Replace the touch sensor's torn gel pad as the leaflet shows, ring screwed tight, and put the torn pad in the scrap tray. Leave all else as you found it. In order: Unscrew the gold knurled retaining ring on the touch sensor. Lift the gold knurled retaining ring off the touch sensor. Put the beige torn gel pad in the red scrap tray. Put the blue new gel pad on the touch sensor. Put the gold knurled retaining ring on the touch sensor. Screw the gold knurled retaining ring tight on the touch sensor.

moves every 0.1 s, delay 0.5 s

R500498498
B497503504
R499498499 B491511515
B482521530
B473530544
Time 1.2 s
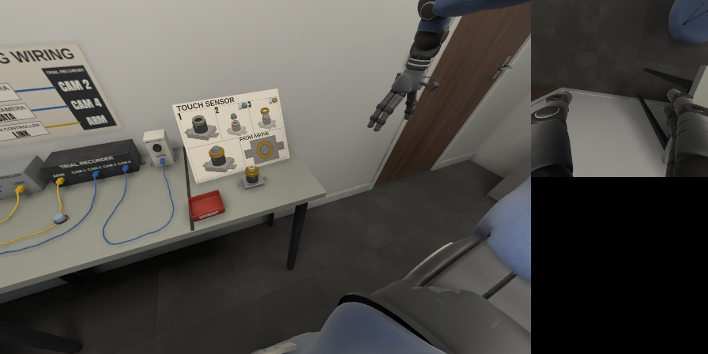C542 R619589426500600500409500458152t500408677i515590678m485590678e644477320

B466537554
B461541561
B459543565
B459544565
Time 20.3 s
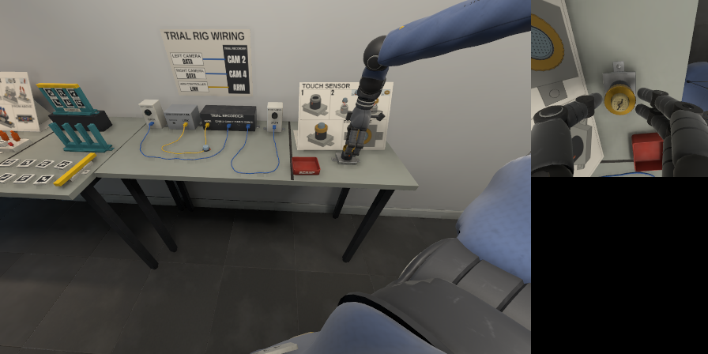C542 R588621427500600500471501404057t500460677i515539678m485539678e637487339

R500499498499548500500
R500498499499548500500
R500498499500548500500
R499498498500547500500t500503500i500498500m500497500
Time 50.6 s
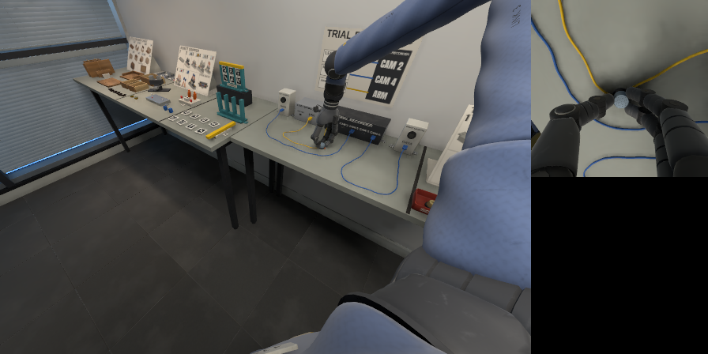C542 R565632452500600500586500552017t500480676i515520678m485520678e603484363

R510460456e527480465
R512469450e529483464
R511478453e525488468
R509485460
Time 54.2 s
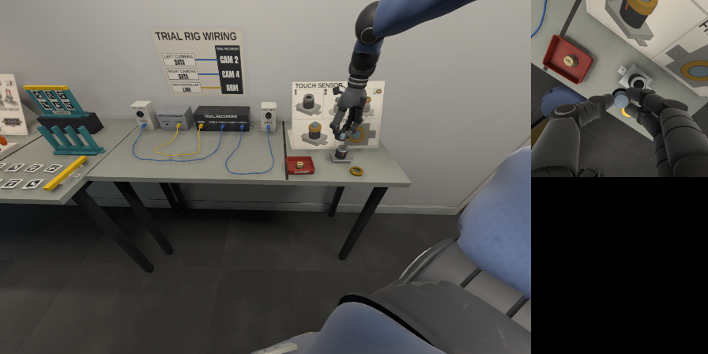C542 R573601422500600500586500552017t500480676i515519678m485520678e622465333

R513517512500534500500
R513519511501538500500
R509517508501537500500
R505512504500531499500
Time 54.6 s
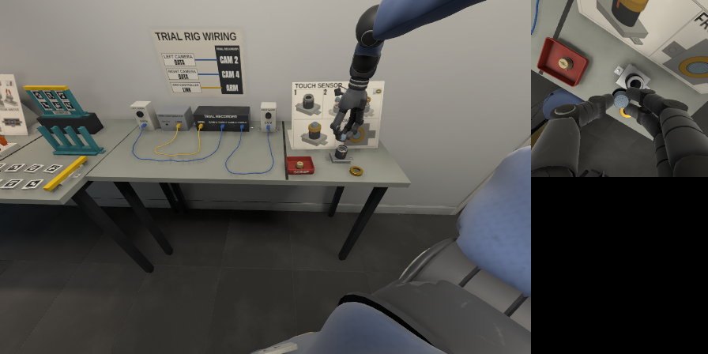C542 R575603424500600500589501545017t500480676i515519678m485520678e622466334

R501507501500522499500
R499505499501512500500
R499503498
R500501498
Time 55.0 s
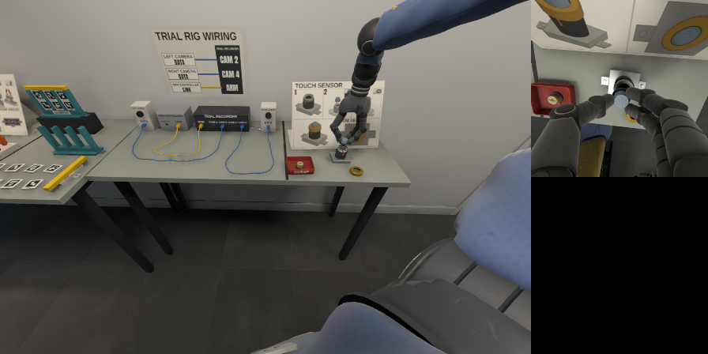C542 R580611429499600500600501495017t500480676i515519678m485520678e627475338

hold
hold
hold
hold
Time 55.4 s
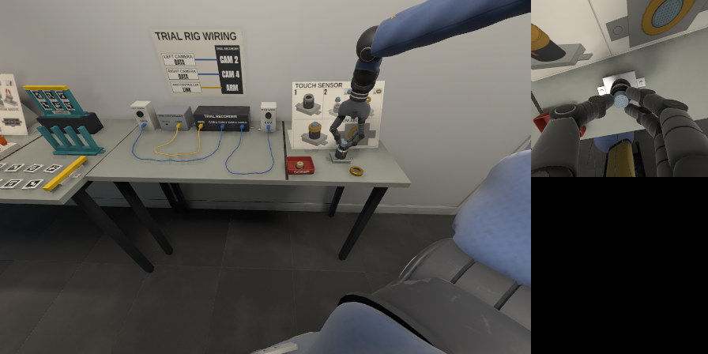C542 R581615430500600500595500468017t500480676i515519678m485520678e630481341

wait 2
R500498499
R500498500
hold
R500499499
R500500499
R500501498
R499502498
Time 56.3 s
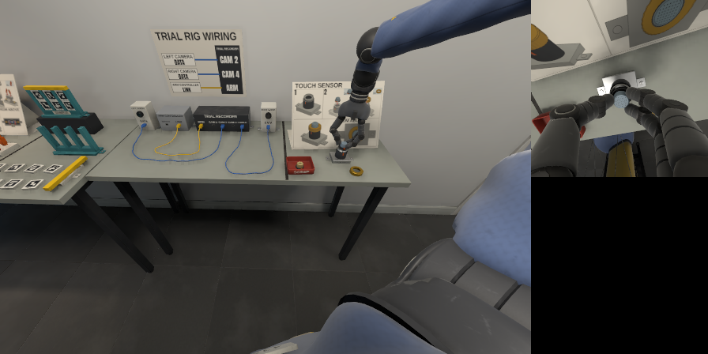C542 R581616430499600501595501468017t500480676i515519678m485520678e630481341

R499502499
R500498499
hold
hold
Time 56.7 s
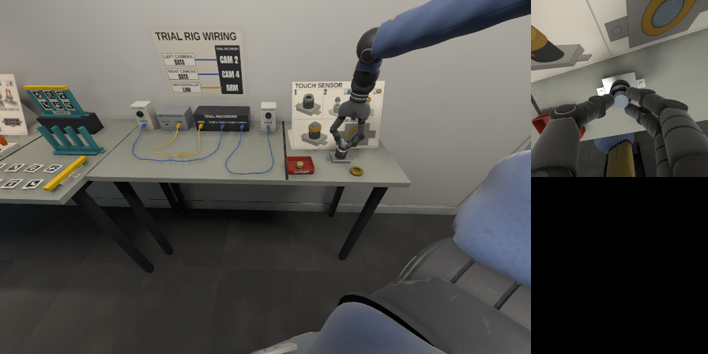C542 R581616430499600501595501468017t500480676i515519678m485520678e630481341

hold
hold
hold
R499498499
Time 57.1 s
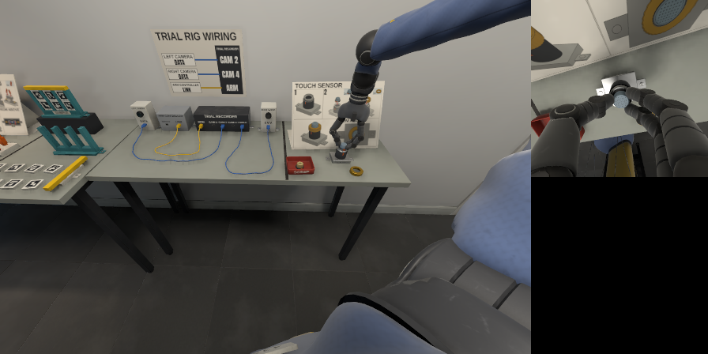C542 R581617430500600500595501468017t500480676i515519678m485520678e630482341

R499496499
hold
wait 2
R500500499
R500502499
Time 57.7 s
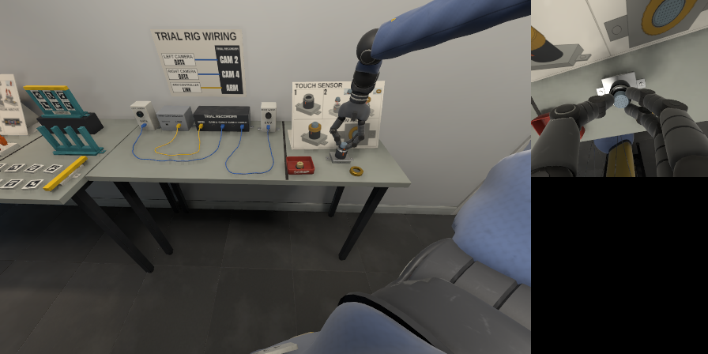C542 R581617430499600501595501468017t500480676i515519678m485520678e630481341

R499502498
R500498499
R500498499
Ri500496499
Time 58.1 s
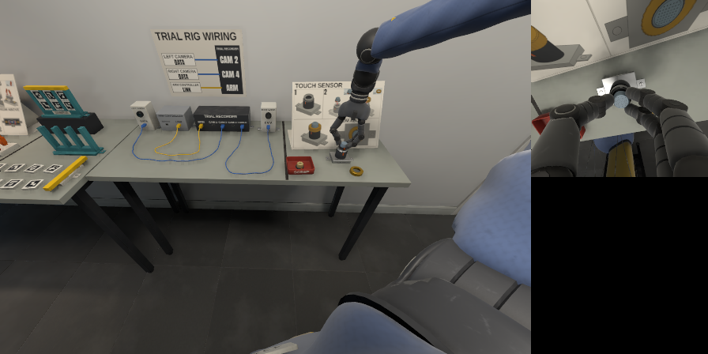C542 R581616430499600501595501468017t500480676i515519678m485520678e630481341

hold
hold
hold
R499498498
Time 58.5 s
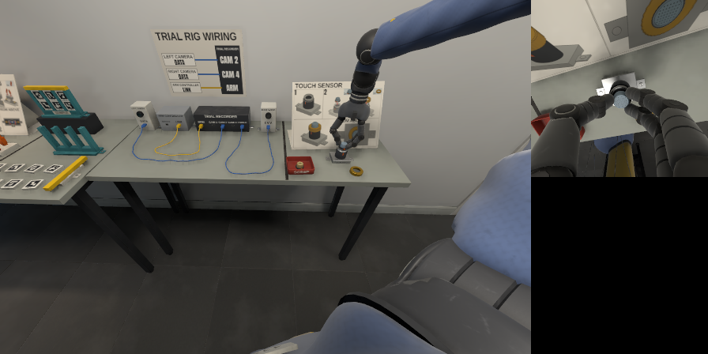C542 R581617430500600501595501468017t500480676i515519678m485520678e630481341

R499497498
R499496498
hold
R499499499
R499501499
R500501499
R500501498
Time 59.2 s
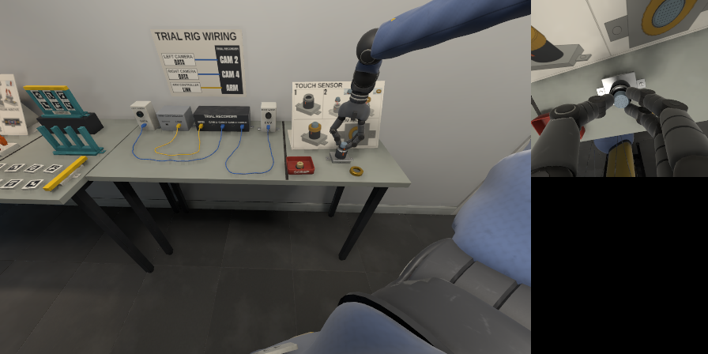C542 R581617430500600501595501468017t500480676i515519678m485520678e630481341

R500502498
R500498499
hold
hold
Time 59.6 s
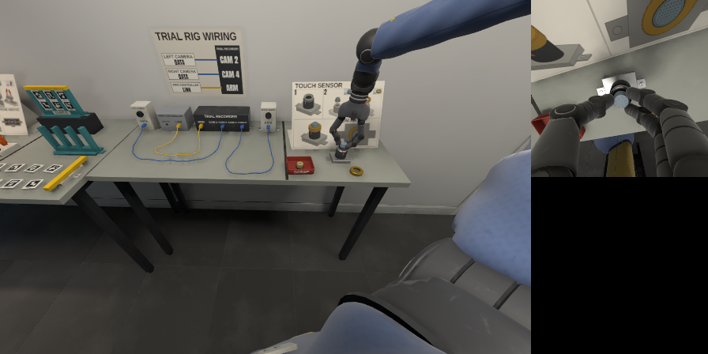C542 R581617430500600501595501468017t500480676i515519678m485520678e630481341

hold
hold
hold
hold
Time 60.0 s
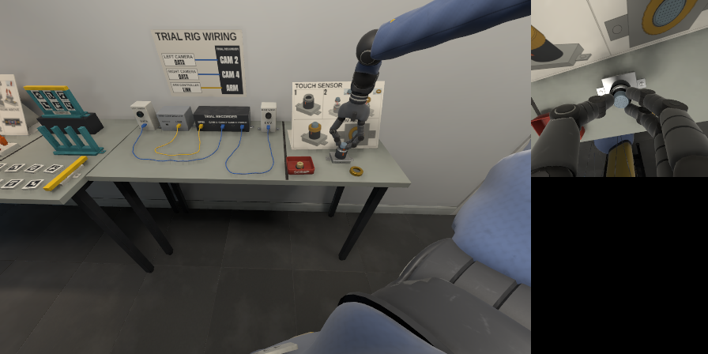C542 R581617430500600501595501468017t500480676i515519678m485520678e630481341

R499497498
R500496498500499500500
hold
R499499499500499500500
R499501499
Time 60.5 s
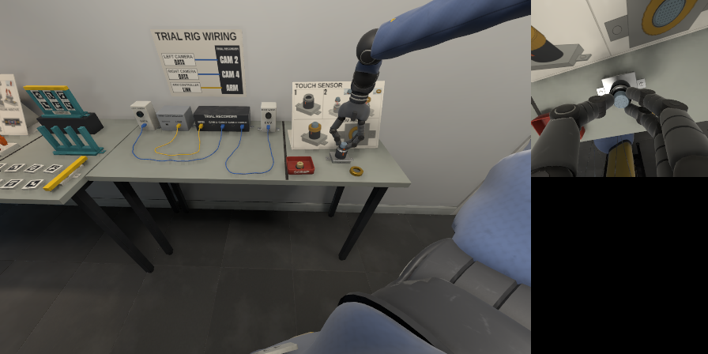C542 R581617430499600501595501468017t500480676i515520678m485520678e630481341

R499501499
R500501498
R500498498
hold
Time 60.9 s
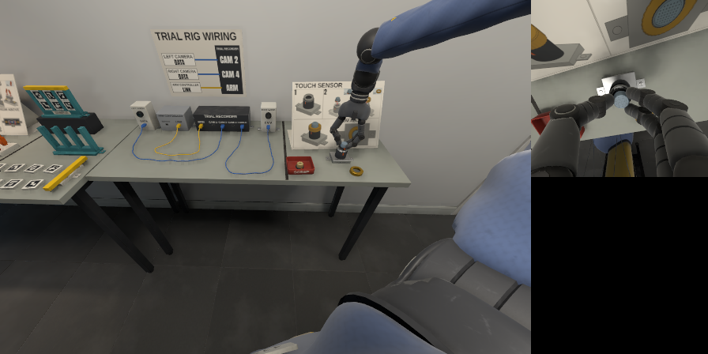C542 R581616430499600501595501469017t500480676i515520678m485520678e630481341

hold
hold
R499498499
hold
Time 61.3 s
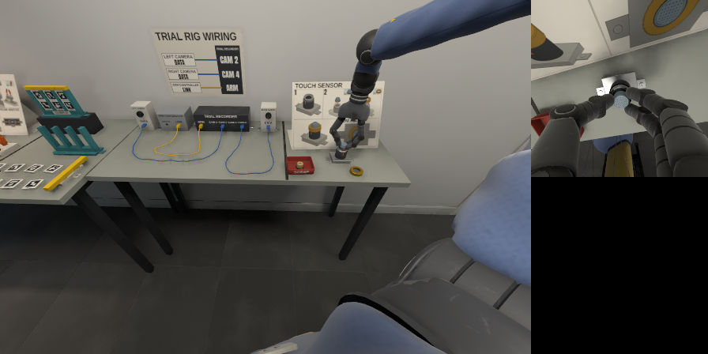C542 R581617430500600501595501470017t500480676i515519678m485520678e630481341

Rt500504499i500498500m500496499
R500498499500499500500t500501500i500499500m500499500
Rt500499500i500501500m500501500
Rt500498500i500503500m500503500
R499498498500501500500t500496500i500504500m500504500
R499498498500500500500t500493500i500506500m500506500
Rt500492500i500507500m500507500
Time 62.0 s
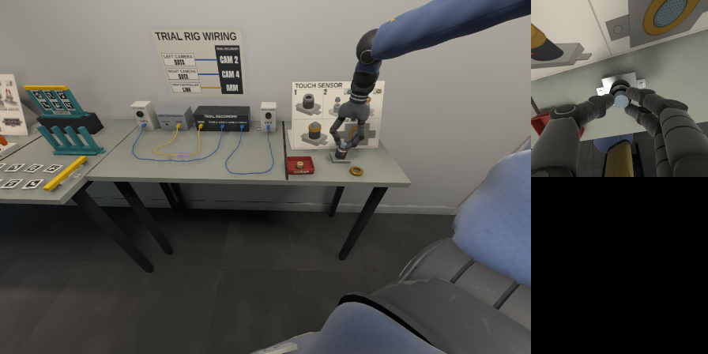C542 R581617430499600500595501470017t500480676i515520678m485520678e630481341

hold
hold
hold
hold
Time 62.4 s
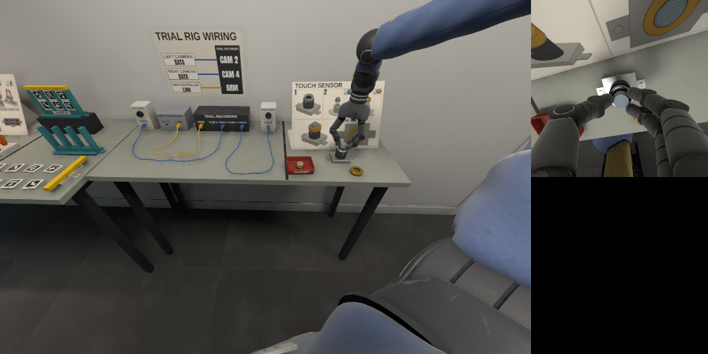C542 R581617430499600500595501470022t500477677i515522678m485523678e630481341

R500494499t500494500i500506500m500506500
R500489498500498500500t500486500i500514500m500514500
R502482493500493499500t500487500
R506478485500488499500
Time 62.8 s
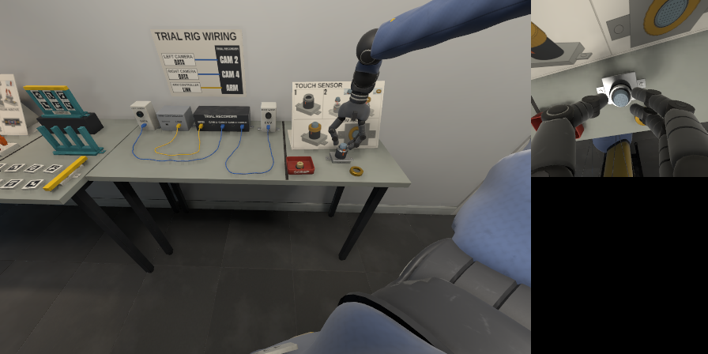C542 R581617430499600500596501471037t500470677i515529678m485529678e630481341

R513482471500485500500
R518492458500482500500e518489467
R520505456500481500500e518493470
R518515460500480500500e518501478
R512524473499480500500
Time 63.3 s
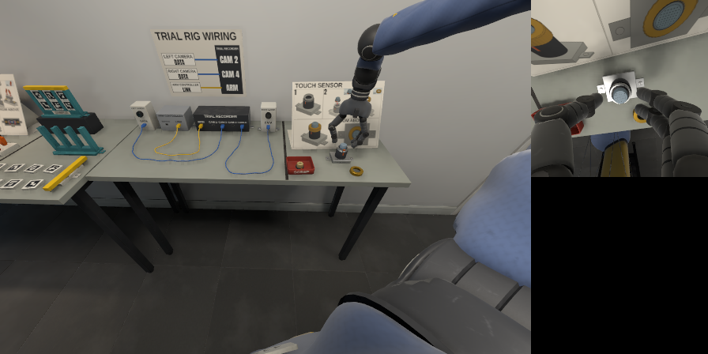C542 R582613429500600500597500475059t500458677i515540679m485540678e629478339

R506529485499481500500
R502527493500482499500e494504512
R500520497500485499500e491499512
R499511498500491500500e496502509
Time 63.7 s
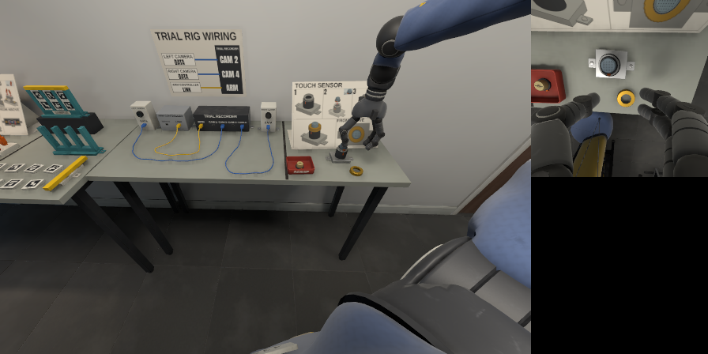C542 R589610414500600501600500501065t500456677i515543678m485543678e637473325

R500506498500496500500
R500502498
hold
hold
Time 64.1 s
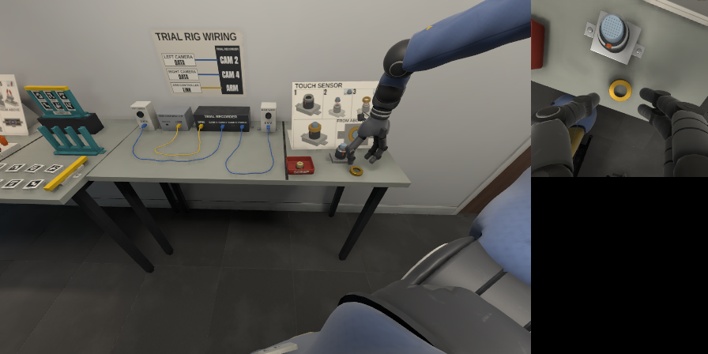C542 R592622406499600500595501530065t500456677i515543678m485543678e639475324

hold
hold
hold
R499504499t500502500i500498500m500499500
